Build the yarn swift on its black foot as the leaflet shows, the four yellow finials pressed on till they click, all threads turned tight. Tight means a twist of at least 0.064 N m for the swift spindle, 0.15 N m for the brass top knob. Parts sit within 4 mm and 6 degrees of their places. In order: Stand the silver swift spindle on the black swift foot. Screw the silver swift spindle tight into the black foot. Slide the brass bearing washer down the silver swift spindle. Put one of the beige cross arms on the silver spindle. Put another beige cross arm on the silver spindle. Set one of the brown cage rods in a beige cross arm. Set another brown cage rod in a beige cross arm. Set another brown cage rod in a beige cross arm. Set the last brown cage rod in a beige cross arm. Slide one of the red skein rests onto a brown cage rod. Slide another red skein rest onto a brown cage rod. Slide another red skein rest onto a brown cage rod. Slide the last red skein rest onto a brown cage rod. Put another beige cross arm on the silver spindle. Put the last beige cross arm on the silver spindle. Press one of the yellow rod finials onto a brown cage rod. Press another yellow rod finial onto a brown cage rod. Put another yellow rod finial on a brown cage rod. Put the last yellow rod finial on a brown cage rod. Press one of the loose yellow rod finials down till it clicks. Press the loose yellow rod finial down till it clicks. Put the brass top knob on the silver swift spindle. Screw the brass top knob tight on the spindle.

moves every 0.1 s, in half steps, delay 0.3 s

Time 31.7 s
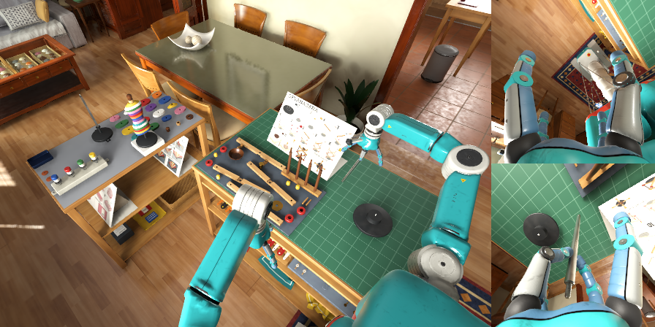C549 R620709435500600500553500585006t500491622i576500622m500511623r424500622e658653375 L506674325500600500568500573126t500573623i573500623m500427623r427500623e477640262

B486500501
B494500501
hold
R498502501
hold
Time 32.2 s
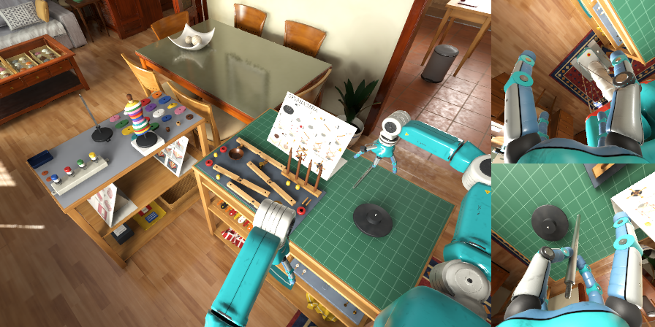C549 R629709426500600500553500585006t500491622i576500622m500511623r424500622e668652366 L515674316500600501568500573126t500573623i573500623m500427623r427500623e487640252

hold
hold
hold
R513502477500496500500 B500500500
R530504453500492500500
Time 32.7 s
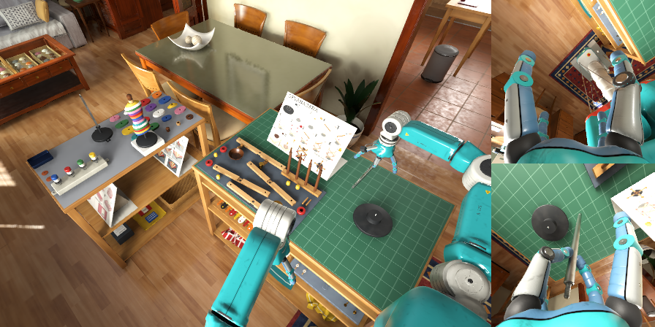C549 R629709426500600500553500585006t500491622i576500622m500511623r424500622e668652366 L515674316500600500568500573126t500573623i573500623m500427623r427500623e487640252

R548504432500488500500
R555506420500486500500
R553510419500486500500
R549516425500488500500
R534530449500492500500
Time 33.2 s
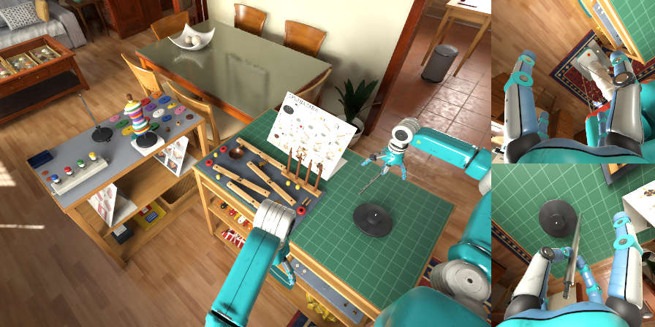C549 R638710413500600500546500589006t500491622i576500622m500511623r424500622e681653356 L515674316500600500568500573126t500573623i573500623m500427623r427500623e487640252

R517538476498496501500
R505528493
hold
R499500498
hold
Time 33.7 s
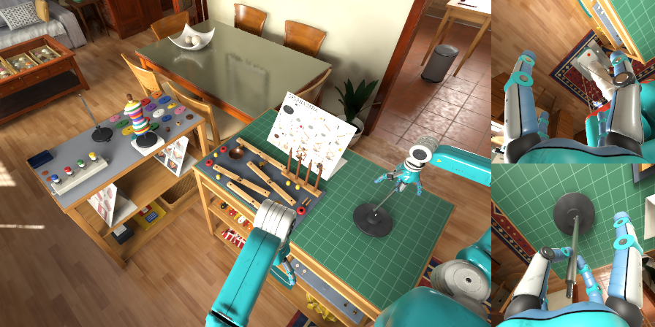C549 R645717402500600500540500592006t500491622i576500622m500511623r424500622e689653346 L515674316500600500568500573126t500573623i573500623m500427623r427500623e487640252

hold
hold
hold
hold
R502504499
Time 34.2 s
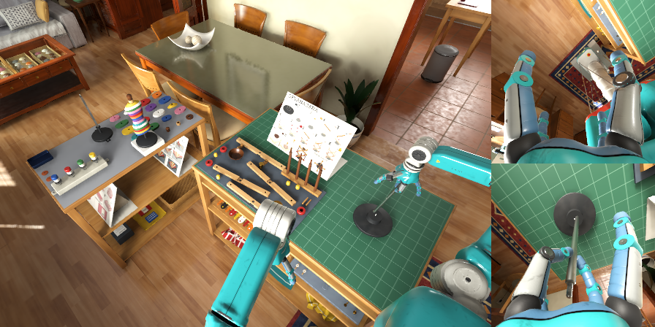C549 R645717402500600500540500592006t500491622i576500622m500511623r424500622e689653346 L515674316500600500568500573126t500573623i573500623m500427623r427500623e487640252

hold
Rt500513492m500478485
hold
hold
R503504496t500516490m500475482
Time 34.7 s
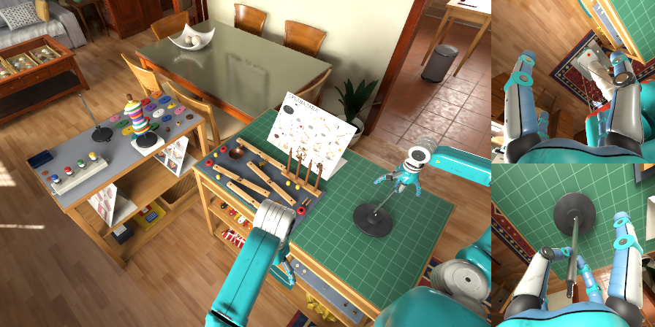C549 R645717402500600500540500592006t500491622i576500622m500511623r424500622e689653346 L515674316500600500568500573126t500573623i573500623m500427623r427500623e487640252

R505506497t500520486m500470476
R507506496m500469475
R506504495t500521486
R504504495t500521485e505510497
R505506497e505510497
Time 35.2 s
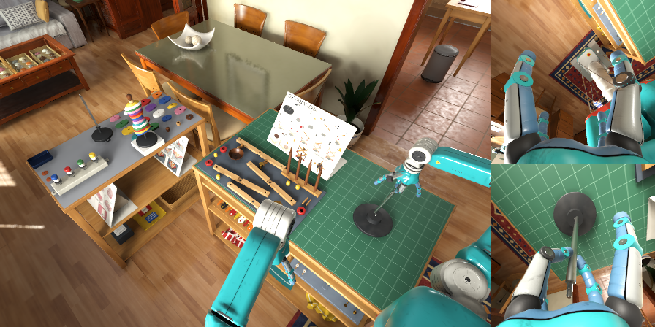C549 R646718402500600500540500592006t500491622i576500622m500510622r424500622e690653346 L515674316500600500568500573126t500573623i573500623m500427623r427500623e487640252

R507506496e503502496
R506504495
R503502496
hold
hold
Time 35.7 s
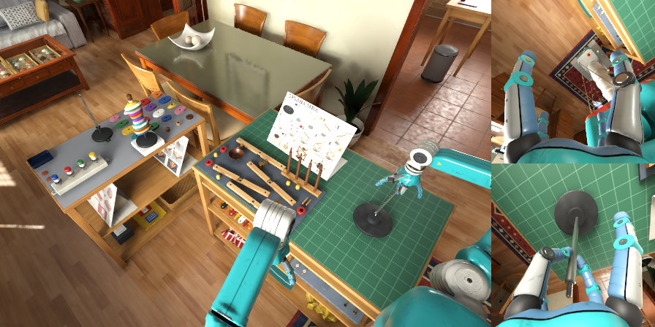C549 R647719401500600500540500592005t500491622i576500622m500510622r424500622e691654345 L515674316500600500568500573126t500573623i573500623m500427623r427500623e487640252

hold
hold
R502500499
hold
R502500499
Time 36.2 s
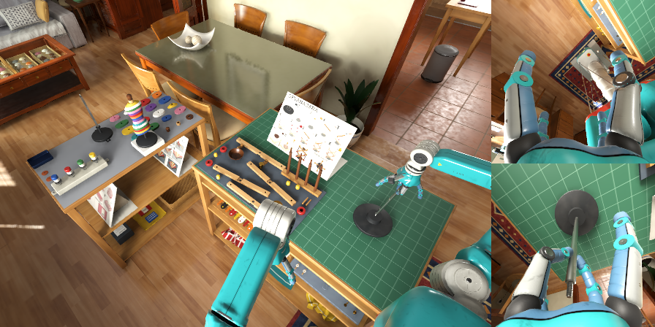C549 R647720401500600500540500592005t500491622i576500622m500510622r424500622e691654345 L515674316500600500568500573126t500573623i573500623m500427623r427500623e487640252

R502500499
hold
R502500499
hold
R502500499
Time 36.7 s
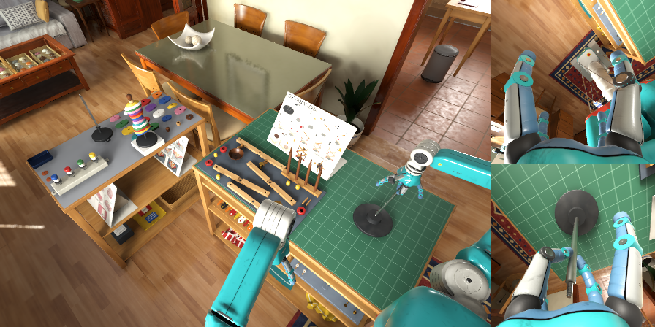C549 R647720401500600500540500592005t500491622i576500622m500510622r424500622e691654344 L515674316500600500568500573126t500573623i573500623m500427623r427500623e487640252

hold
hold
hold
R502504499
R502506499
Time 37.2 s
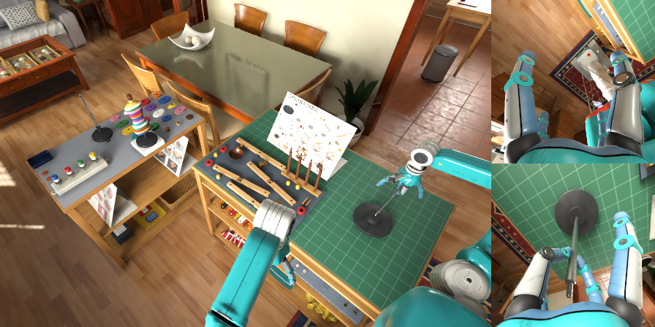C549 R648719401500600500540500592005t500491622i576500622m500510622r424500622e691654344 L515674316500600500568500573126t500573623i573500623m500427623r427500623e487640252

R500506500
R500504500
R500504500
R499504498
R497502499
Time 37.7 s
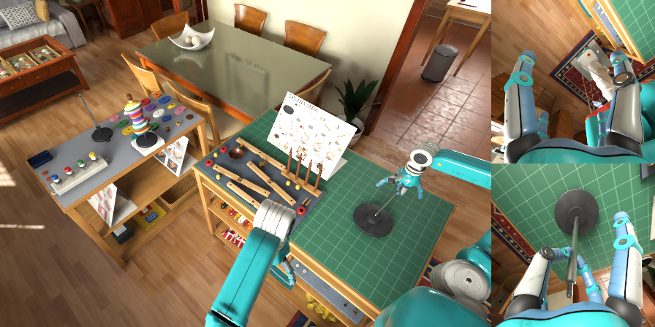C549 R648721401500600500540500592005t500491622i576500622m500510622r424500622e691654345 L515674316500600500568500573126t500573623i573500623m500427623r427500623e487640252

R493502499
R488502499
R485502501
R485500501
R487500500
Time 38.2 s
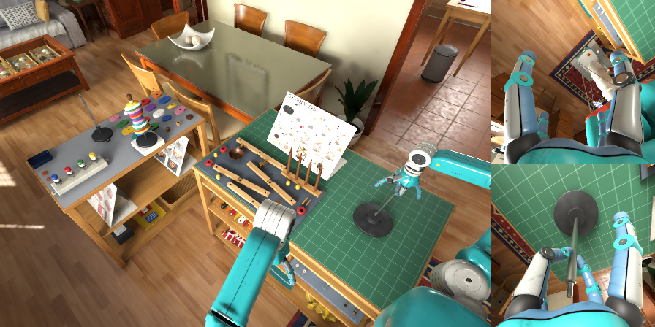C549 R646721401500600500540500592005t500491622i576500622m500510622r424500622e690654345 L515674316500600500568500573126t500573623i573500623m500427623r427500623e487640252

R488502499
R491502500
R494502501
R497502499
R501504497
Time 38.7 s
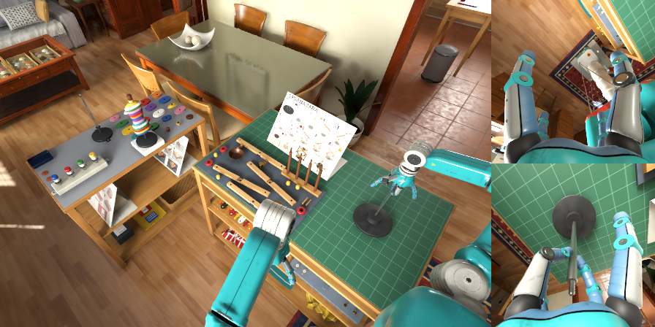C549 R643721402500600500540500592005t500491622i576500622m500510622r424500622e688654348 L515674316500600500568500573126t500573623i573500623m500427623r427500623e487640252

hold
hold
hold
hold
hold
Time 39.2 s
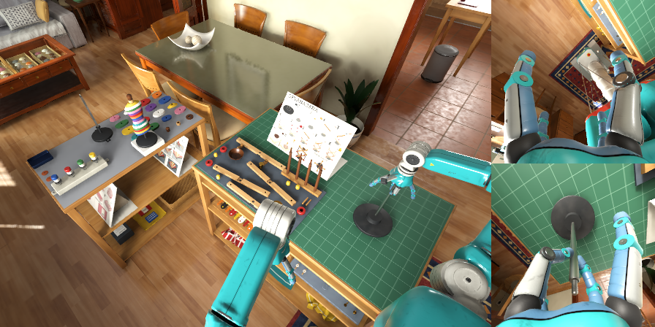C549 R642722403500600500540500592005t500492621i576500622m500511623r424500622e688654348 L515674317500600500568500573126t500573623i573500623m500427623r427500623e487640252

hold
R501502493
hold
Rt500519486m500468474
hold
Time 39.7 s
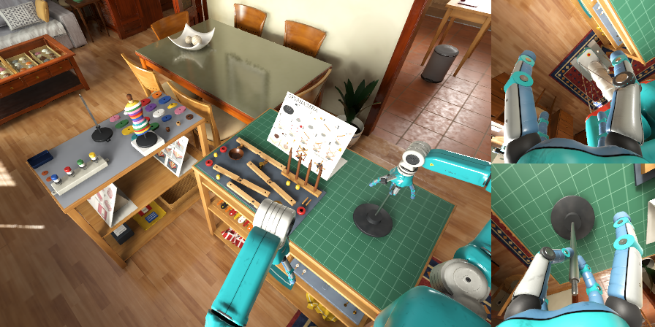C549 R642722403500600500540500592005t500492621i576500622m500511623r424500622e688654348 L515674317500600500568500573126t500573623i573500623m500427623r427500623e487640252

hold
hold
hold
R501504493t500515490i499500500m500474482
Rt500498501i498500500m500489494r501500500
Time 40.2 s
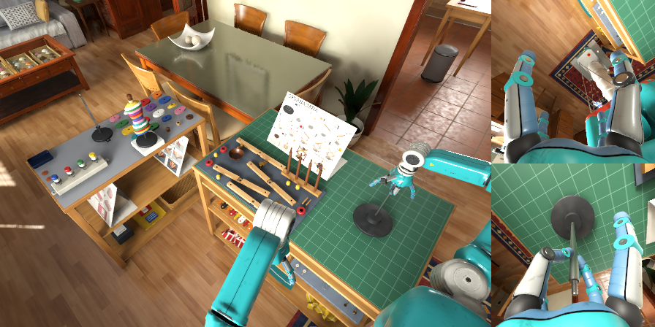C549 R642722403500600500540500592005t500492621i576500622m500511623r424500622e688654348 L515674317500600500568500573126t500573623i573500623m500427623r427500623e487640252

Rt500468508i498500501m500524506r502500501
Rt500446505i498500501m500551504r502500501
Rt500448501m500551502r502500501
R502502499t500468495m500537496
Rt500483495m500522494
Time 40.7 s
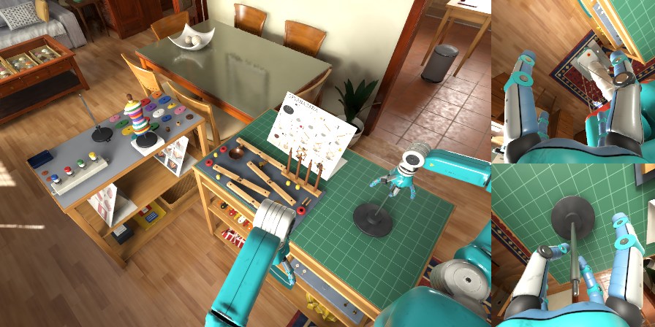C549 R642722402500600500540500592054t500463629i574500622m500531629r426500623e688654348 L515674316500600500568500573126t500573623i573500623m500427623r427500623e487640252

Rt500490496
hold
Rt500500499i498500500m500501499r502500500
R500500500t500511500i489500500m500491499r510500500
R501500502t500513500i488500500m500489500r512500500
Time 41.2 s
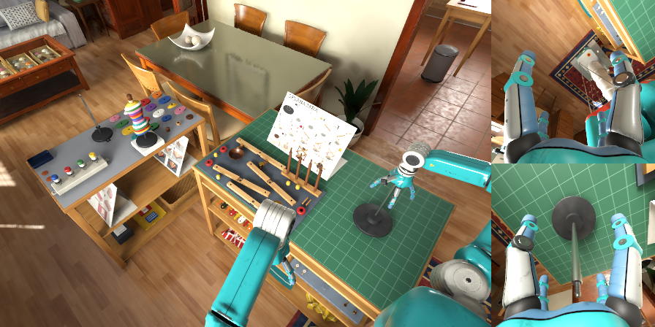C549 R642722402500600500540500592126t500427623i573500623m500571624r427500623e688654348 L515674316500600500568500573126t500573623i573500623m500427623r427500623e487640252

R499500503t500512500i489500500m500490500r511500500
R499500503t500508500i489500500m500489500r511500500
R501498502t500506500i488500500m500489500r511500500
R501498502502498499500t500504500i489500500m500490500r511500500
R501500502502476499500t500505500i489500500m500490500r511500500
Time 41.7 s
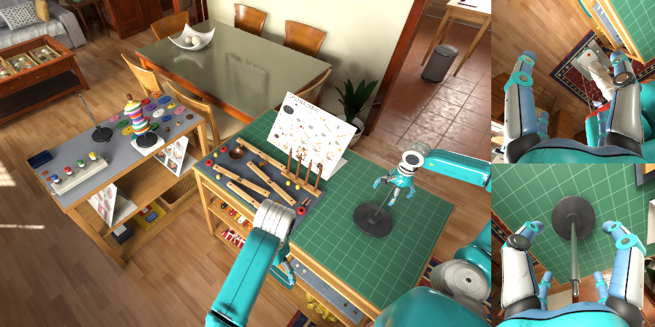C549 R642722403500600500540500592106t500441623i560500623m500560624r440500624e688654348 L515674316500600500568500573126t500573623i573500623m500427623r427500623e487640252

R500502500500446500500t500506500i488500500m500489500r511500500
R502502499500428500500t500508500i488500500m500489500r511500500
R502502499500424500500t500509500i488500500m500488500r512500500
R502502499499424498500t500509500i488500500m500488500r512500500
R500500500499426498500t500510500i488500500m500487500r513500500
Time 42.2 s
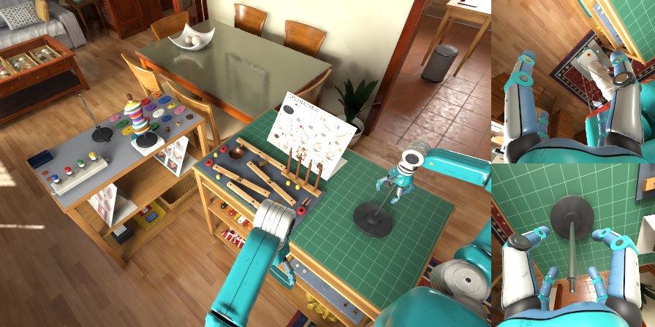C549 R642722403500600500514500599081t500450623i542500623m500544624r457500624e687654349 L515674316500600500568500573126t500573623i573500623m500427623r427500623e487640252

R500500500500446500500t500512500i487500500m500487500r513500500
Rt500512500i492500500m500488500r509500500
R501502497500496500500t500513499i494500499m500493499r507500499
Rt500512499i496500499m500495499
Rt500504499i490500497m500491497r510500497
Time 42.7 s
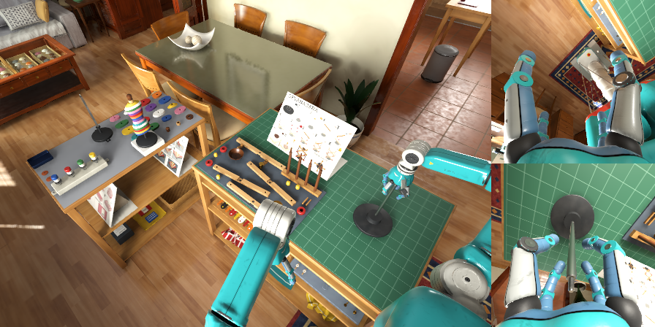C549 R642721403500600500456500590047t500466623i525500624m500526624r475500624e687653349 L515674316500600500568500573126t500573623i573500623m500427623r427500623e487640252

Rt500499500i499500500m500499500r501500500
Rt500502500i498500499m500497499r503500499
Rt500511496i489500494m500488494r512500494
Rt500503501i502500501m500502501r498500501
Rt500502499i496500499m500497499r504500499
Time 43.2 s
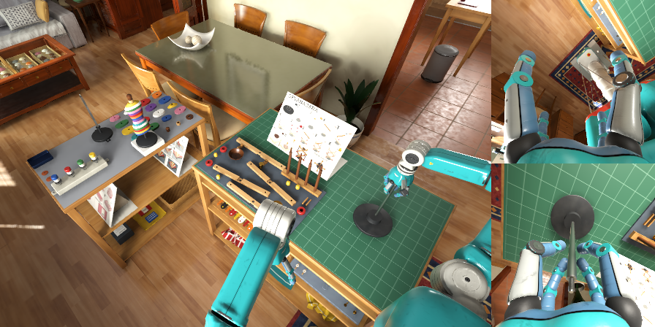C549 R642722403500600500456500590028t500476623i518500622m500517622r482500622e687653349 L515674316500600500568500573126t500573623i573500623m500427623r427500623e487640252

Rt500496502i507500504m500508503r493500503
Rt500499501i505500502
hold
hold
Rr499500500
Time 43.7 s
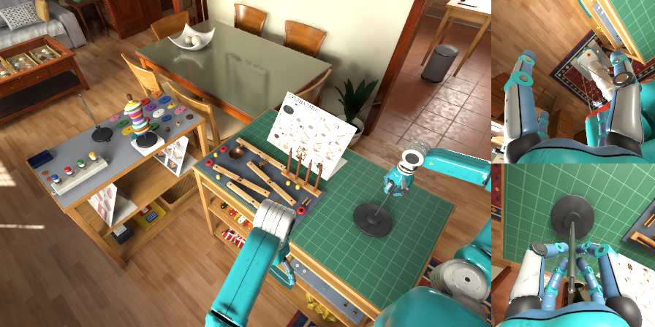C549 R642722403500600500456500590024t500480623i517500623m500517622r483500623e687653349 L515674316500600500568500573126t500573623i573500623m500427623r427500623e487640252

hold
hold
hold
hold
Rt500505500i495500500m500496500r505500500
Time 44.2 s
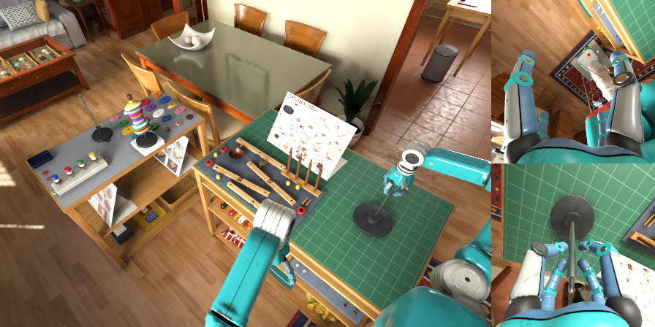C549 R642722403500600500456500590026t500480623i520500623m500519623r480500623e687653349 L515674316500600500568500573126t500573623i573500623m500427623r427500623e487640252

hold
Rt500505500i495500500m500495500r505500500
Rt500505500i495500500m500495500r505500500
Rt500505500i495500500m500495500r505500500
Rt500505500i495500500m500495500r505500500
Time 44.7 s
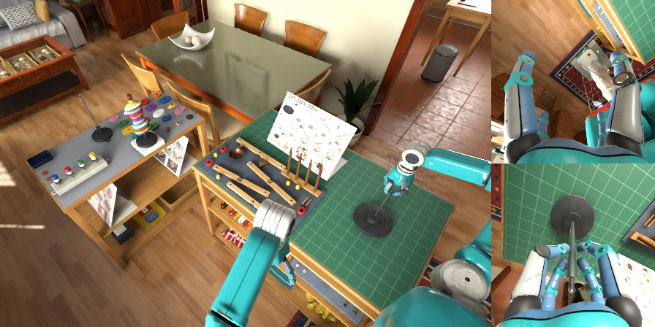C549 R642722403500600500456500590018t500485623i516500623m500516623r484500623e687653349 L515674316500600500568500573126t500573623i573500623m500427623r427500623e487640252

Rt500500499i494500500m500495500r501500500
Rt500499500i494500500m500495500
Rt500502499i498500499m500498499r504500498
Rt500510495i489500493m500489493r515500492
Rt500515492i482500487m500482488r521500488
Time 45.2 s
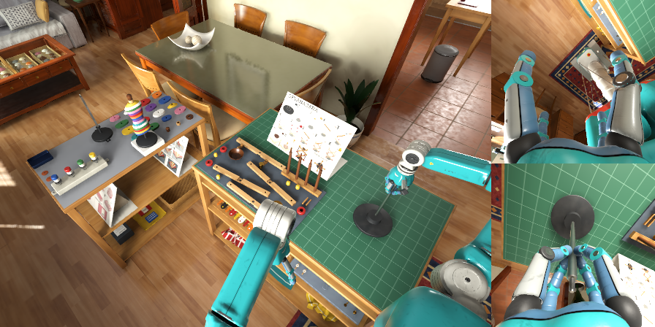C549 R642721403500600500456500590010t500488623i510500624m500511624r487500624e687653349 L515674316500600500568500573126t500573623i573500623m500427623r427500623e487640252

Ri482500488m500481488
Rm500482489
Rr520500488
hold
R502502499
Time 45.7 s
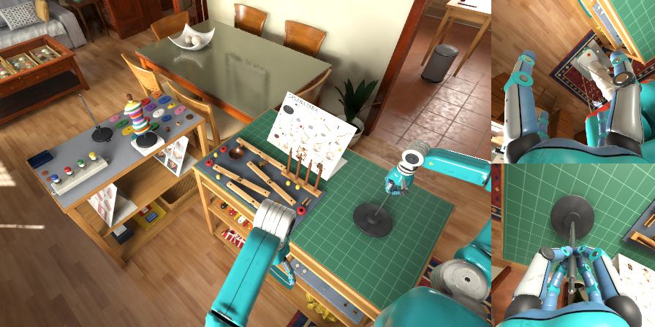C549 R642722403500600500456500590006t500490623i508500623m500509623r488500623e687653349 L515674316500600500568500573126t500573623i573500623m500427623r427500623e487640252

hold
hold
R502504499500544500500e501506502
R502504499501588502500
R502502499501604502500t500514492m500481488r521501487
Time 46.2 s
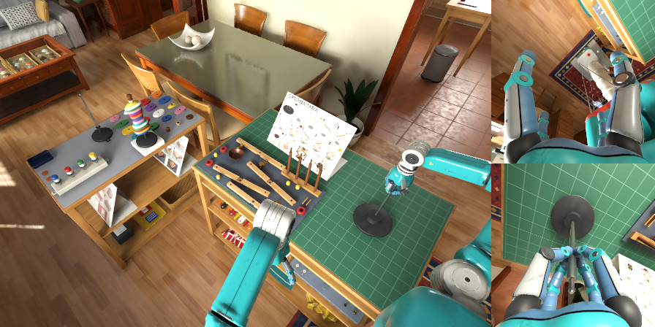C549 R642722403500600500456500590006t500490623i508500623m500509623r488500623e687653349 L515674316500600500568500573126t500573623i573500623m500427623r427500623e487640252

R502502499500606500500t500515491i480501486m500479486r524501485
R502504499500606500500t500517490i478501484m500477484r526501483
R501502497501606502500t500518489i477501483m500476483r527501482e502504499
R501502497501606502500i477501484r527501482
R501504497499606503500i477501484r526501482
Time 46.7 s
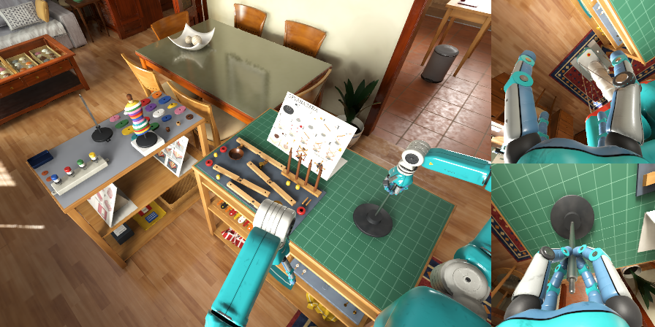C549 R642722403501600500536500593006t500490623i508500623m500509623r489500623e687653349 L515674316500600500568500573126t500573623i573500623m500427623r427500623e487640252

R501502497501606502500
R498502496501606502500
R498504496501606502500i477501484m501476483r526501482
R498502496499606503500i477501484m501476483r526501482e499504503
R498502496498606501500i477502484m501476483r526501482
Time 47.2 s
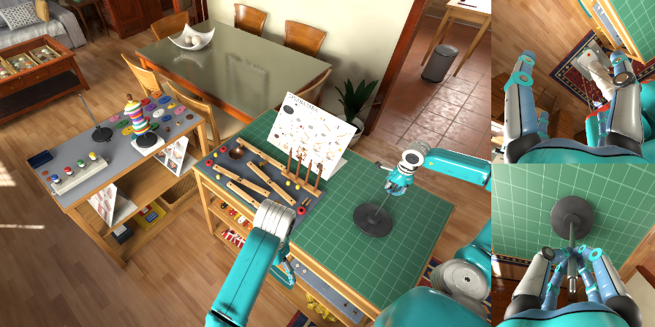C549 R642722403500600500598500521006t500491623i508500623m500509623r489500623e687653349 L515674316500600500568500573126t500573623i573500623m500427623r427500623e487640252

R496504497501606502500i477502484m501476483r526502482
R496504497501606502500i477502484m501476483r526502482
R496502497501606502500i477502484m501476484r526502482
R495504498499606503500i477502484m501476483r526502482
R495504498499606503500i477502484m501476483r526502482e501504502
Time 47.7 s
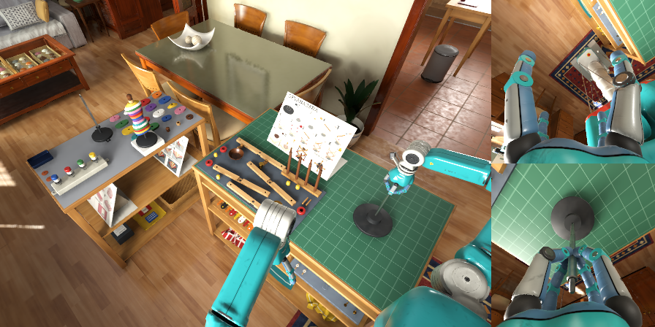C549 R643722403500600500563500422006t500490623i508500623m500509623r489500623e687653349 L515674316500600500568500573126t500573623i573500623m500427623r427500623e487640252

R495502498501606502500i477502484m501476483r526502482
R496504500500606500500t500518488i477502484m501476483r526502482
R496504500500606500500i477502484m501476483r526502482
R496504500501606502500i477502484m501476484r526502482
R496504500501604502500i477502484m501476484r526502482
